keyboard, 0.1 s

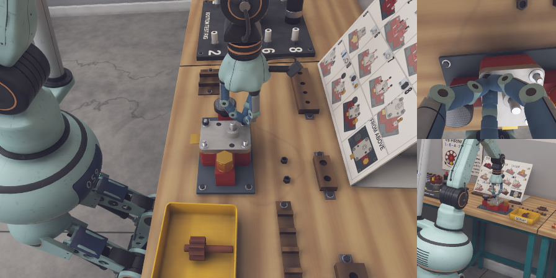R 45 454 501, 1 100 1, -61 1 -79, 0, tips 0 -4 145, 9 3 147, -3 6 145. Base. Camera 1359, -5 72 69, 100 7 0

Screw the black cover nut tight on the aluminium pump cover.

> e13
